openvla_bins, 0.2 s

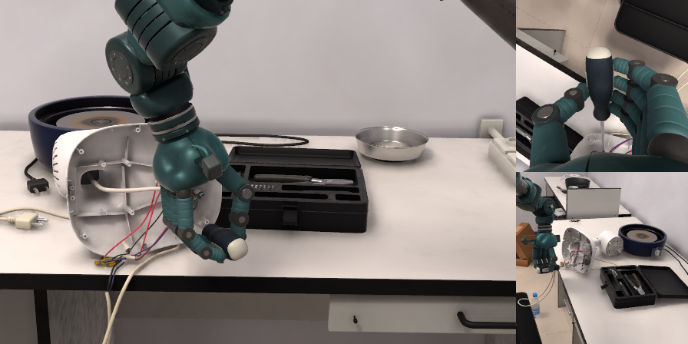R -48 82 1037, 34 89 31, -85 43 -30, 24, tips 0 -23 145, 35 19 146, 12 19 146, -12 18 146, -35 16 146. Camera 510, 2 -94 -33

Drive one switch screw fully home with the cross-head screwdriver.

128 128 129 128 128 128 19 128 128 128 128 128 128 128 128 128 128 128 128 128 128 128
